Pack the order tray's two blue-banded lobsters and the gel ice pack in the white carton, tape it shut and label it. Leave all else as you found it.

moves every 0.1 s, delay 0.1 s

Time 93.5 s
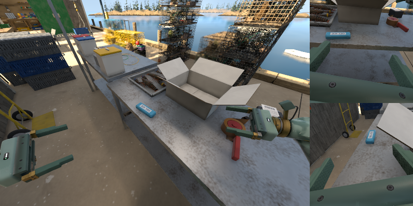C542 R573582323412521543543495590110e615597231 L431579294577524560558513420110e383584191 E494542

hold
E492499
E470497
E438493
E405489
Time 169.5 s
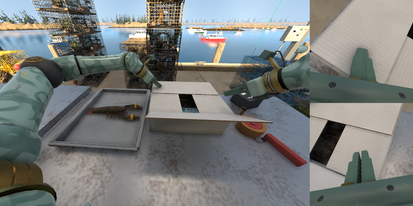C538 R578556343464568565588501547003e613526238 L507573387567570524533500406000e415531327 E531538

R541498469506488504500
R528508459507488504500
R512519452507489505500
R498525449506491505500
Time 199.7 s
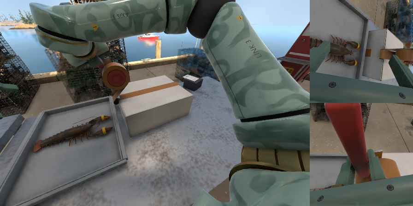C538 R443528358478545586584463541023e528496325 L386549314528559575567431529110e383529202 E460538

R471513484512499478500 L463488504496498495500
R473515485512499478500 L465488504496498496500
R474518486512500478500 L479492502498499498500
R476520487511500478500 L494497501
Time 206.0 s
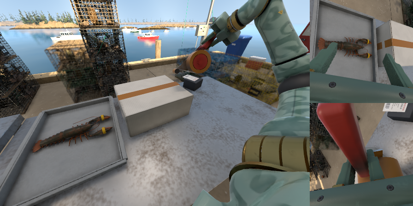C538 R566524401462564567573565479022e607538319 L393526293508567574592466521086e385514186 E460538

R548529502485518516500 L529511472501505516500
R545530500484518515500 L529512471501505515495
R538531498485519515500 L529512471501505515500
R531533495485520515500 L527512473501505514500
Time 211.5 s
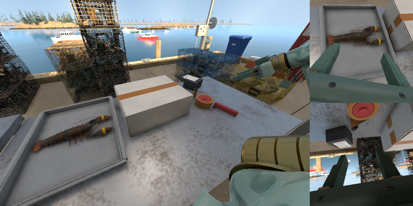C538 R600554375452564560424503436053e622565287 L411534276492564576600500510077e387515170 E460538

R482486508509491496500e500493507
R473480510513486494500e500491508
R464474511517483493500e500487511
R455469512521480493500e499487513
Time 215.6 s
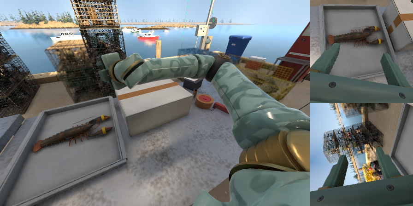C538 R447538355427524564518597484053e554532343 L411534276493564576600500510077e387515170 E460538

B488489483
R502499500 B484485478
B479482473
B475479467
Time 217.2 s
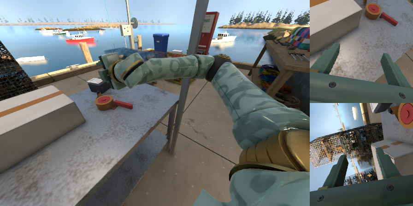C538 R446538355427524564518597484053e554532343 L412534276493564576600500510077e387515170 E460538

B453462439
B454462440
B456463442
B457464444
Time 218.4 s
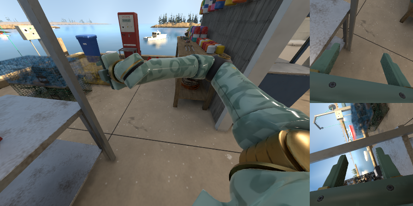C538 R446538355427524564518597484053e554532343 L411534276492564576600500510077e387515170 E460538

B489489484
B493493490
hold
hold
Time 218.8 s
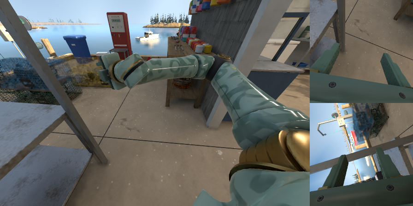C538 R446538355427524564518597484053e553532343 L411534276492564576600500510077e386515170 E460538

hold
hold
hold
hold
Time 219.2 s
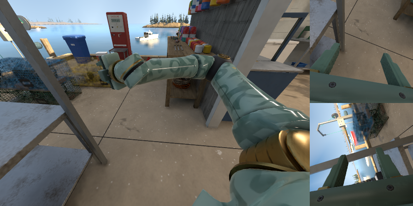C538 R446538355427524564518597484053e554532343 L412534276493564576600500510077e387515170 E460538

hold
hold
B501497501
B502493503
B504490506
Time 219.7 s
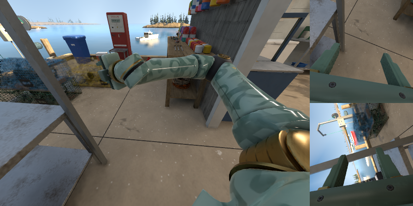C538 R446538355427524564518597484053e554532343 L412534276493564576600500510077e387515170 E460538

B505486508
B507482510
B508479511
B509475513
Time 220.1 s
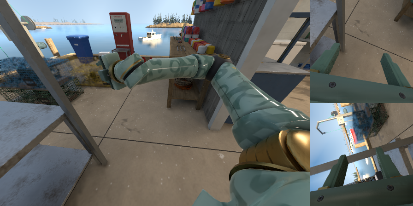C538 R446538355427524564518597484053e554532342 L412534276493564576600500510077e386515169 E460538

B510471515
B512468517
B513465519
B514463521
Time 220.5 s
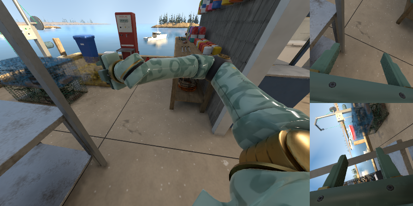C538 R446538355427524564518597484053e554532341 L412534276493564576600500510077e385515169 E460538

B516459522
B517456523
B518453525
B519451527
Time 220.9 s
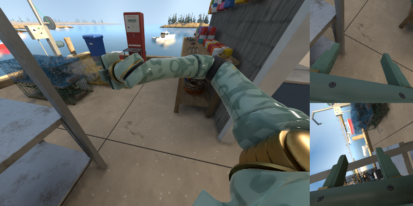C538 R446538355427524564518597484053e554532344 L412534276493564576600500510077e387515170 E460538

B520449528
B521446530
B521444530
B522442531
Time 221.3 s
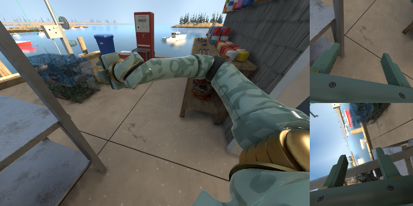C538 R446538355427524564518597484053e554532343 L412534276493564576600500510077e387515170 E460538

B524440533
B524439533
B524437534
B525435535
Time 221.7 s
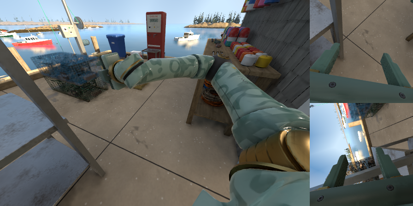C538 R446538355427524564518597484053e554532343 L412534276493564576600500510077e387515170 E460538

B526435535
B526435535
B526433536
B526433536
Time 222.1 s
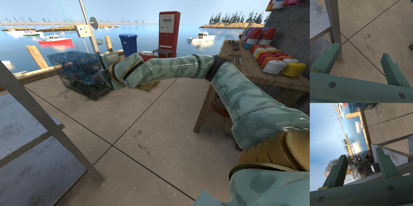C538 R446538355427524564518597484053e554532340 L412534276493564576600500510077e384515168 E460538

B526433536
B527432537
B527433537
B527434536
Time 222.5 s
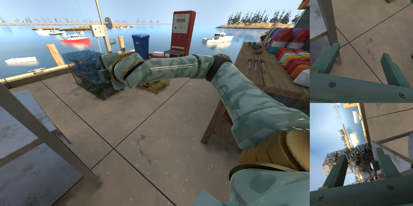C538 R446538355427524564518597484053e554532339 L412534276492564576600500510077e384515168 E460538

B526435535
B525435535
B524436535
B525437534
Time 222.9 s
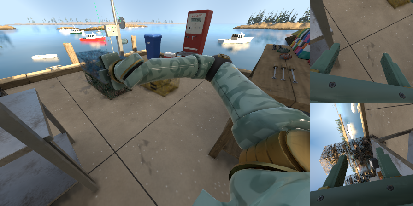C538 R446538355427524564518597484053e554532340 L412534276493564576600500510077e384515168 E460538

B524439533
B523441532
B522442531
B521445529
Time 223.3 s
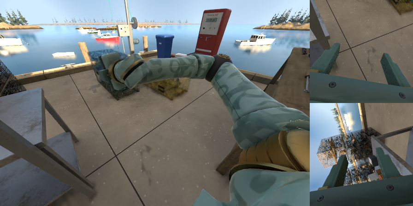C538 R446538355427524564518597484053e554532340 L411534276492564576600500510077e385515168 E460538

B521446529
B520449528
B519451527
B517455525
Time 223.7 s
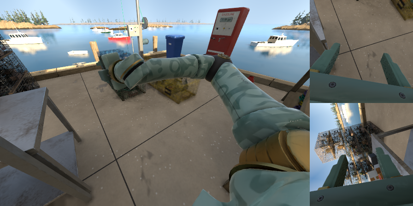C538 R446538355427524564518597484053e554532340 L412534276492564576600500510077e385515168 E460538

B516457523
B515460521
B514463520
B513466519
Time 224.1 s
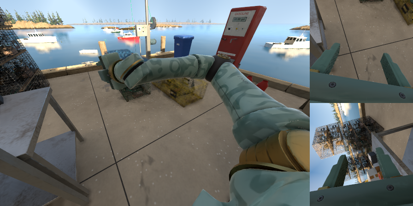C538 R446538355427524564518597484053e554532341 L411534276492564576600500510077e385515169 E460538

B512469517
B510473514
B508476512
B507480511
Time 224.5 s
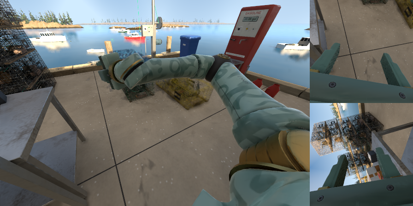C538 R446538355427524564518597484053e554532342 L412534276492564576600500510077e386515169 E460538

B506483509
B505487507
B504491505
B502495503
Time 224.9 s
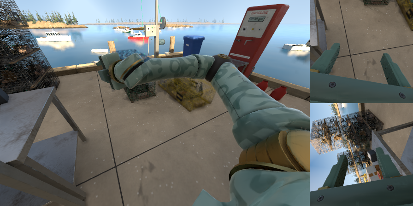C538 R446538355427524564518597484053e554532343 L412534276492564576600500510077e386515169 E460538

hold
B500499501
B501498501
B502497502
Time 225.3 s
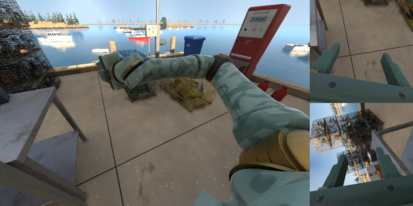C538 R446538355427524564518597484053e554532343 L412534276493564576600500510077e387515170 E460538

B503496503
B504494504
B504493505
B505492505
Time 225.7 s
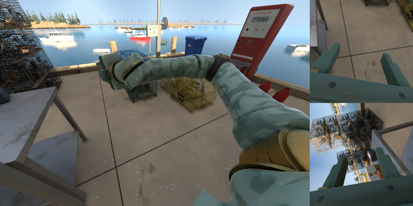C538 R446538355427524564518597484053e554532343 L412534276493564576600500510077e387515170 E460538

B506491506
B506490507
B507488508
B508487509
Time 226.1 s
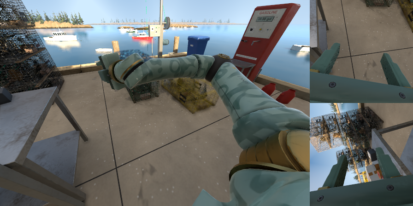C538 R446538355427524564518597484053e554532343 L412534276493564576600500510077e386515169 E460538

B508486510
B509485510
B510484511
B510483512
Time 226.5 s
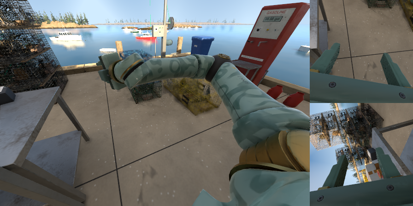C538 R446538355427524564518597484053e554532344 L412534276493564576600500510077e387515170 E460538

B511482513
B512481513
B513479514
B513478515
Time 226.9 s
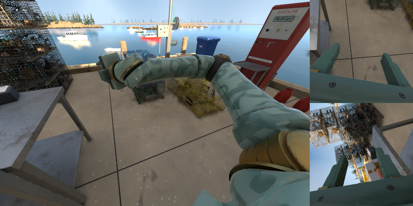C538 R446538355427524564518597484053e554532342 L412534276493564576600500510077e386515169 E460538

B514478516
B515477516
B515476517
B515475518
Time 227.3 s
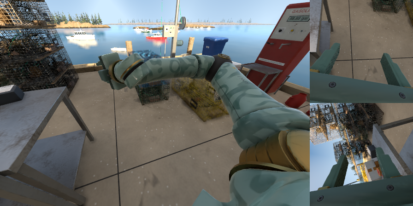C538 R446538355427524564518597484053e554532342 L412534276493564576600500510077e386515169 E460538

B516473518
B517472518
B517472519
B518472521
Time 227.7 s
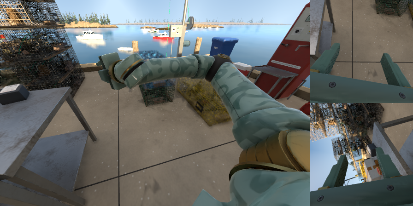C538 R446538355427524564518597484053e554532341 L412534276492564576600500510077e386515169 E460538

B519470521
B519469521
B520468522
B520468522
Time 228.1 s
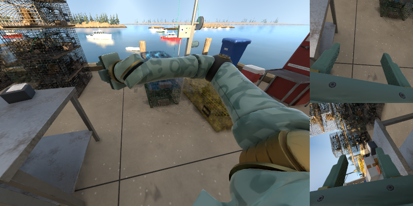C538 R446538355427524564518597484053e554532341 L412534276493564576600500510077e386515169 E460538

B520467523
B521467524
B522466524
B522466524
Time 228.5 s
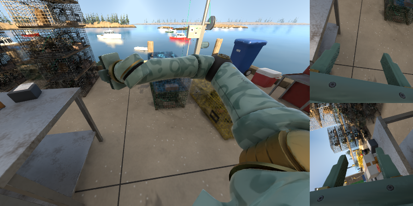C538 R446538355427524564518597484053e554532341 L411534276492564576600500510077e386515169 E460538

B522465524
B522464525
B523463526
B524463526
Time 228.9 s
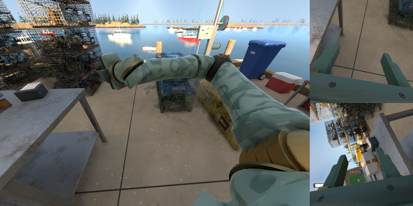C538 R446538355427524564518597484053e554532341 L412534276493564576600500510077e385515169 E460538

B524462526
B524462526
B524462527
B524462527
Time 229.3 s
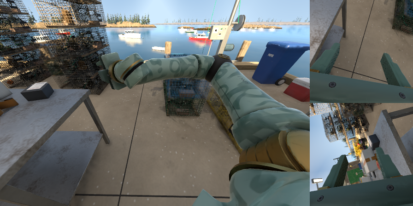C538 R446538355427524564518597484053e554532341 L412534276492564576600500510077e385515169 E460538

B524461527
B525460528
B525460528
B525460528
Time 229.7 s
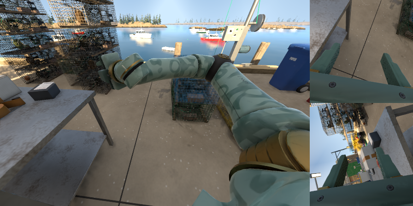C538 R446538355427524564518597484053e554532341 L411534276492564576600500510077e385515169 E460538

B526460528
B526460528
B525460528
B525459528
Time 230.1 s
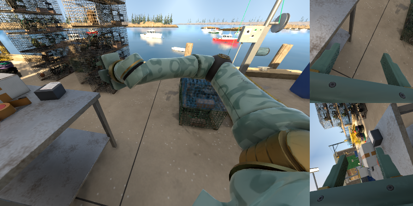C538 R446538355427524564518597484053e554532340 L412534276493564576600500510077e386515168 E460538

B526460528
B526459529
B526459528
B525460528
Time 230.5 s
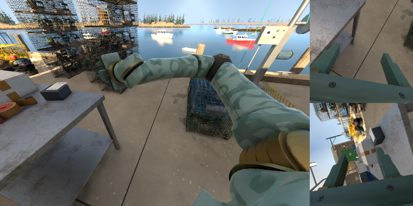C538 R446538355427524564518597484053e555532340 L412534276493564576600500510077e386515168 E460538

B525460528
B526459529
B526460528
B525460528
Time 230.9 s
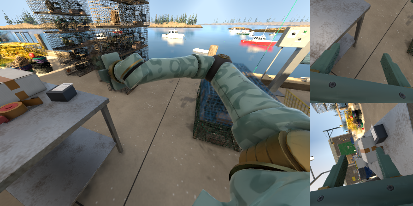C538 R446538355427524564518597484053e554532340 L411534276492564576600500510077e385515169 E460538

B525460528
B525460528
B525461527
B525461527
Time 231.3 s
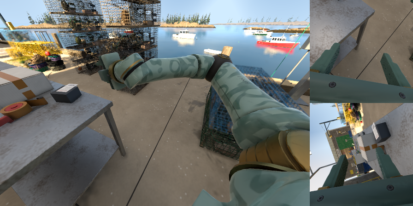C538 R446538355427524564518597484053e554532340 L412534276492564576600500510077e385515168 E460538

B524462527
B524462527
B524462527
B524462526
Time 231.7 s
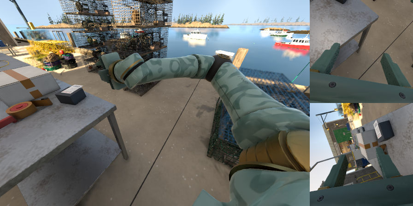C538 R446538355427524564518597484053e554532341 L412534276492564576600500510077e386515169 E460538

B523463525
B523463526
B522464525
B523464525
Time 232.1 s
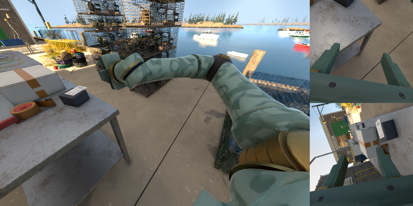C538 R446538355427524564518597484053e554532341 L412534276493564576600500510077e386515169 E460538

B522466524
B521466524
B521467523
B521467523
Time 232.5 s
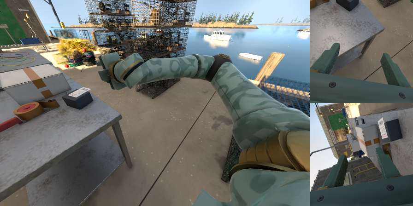C538 R446538355427524564518597484053e554532341 L412534276493564576600500510077e386515169 E460538

B520467523
B519468522
B519469521
B519470521
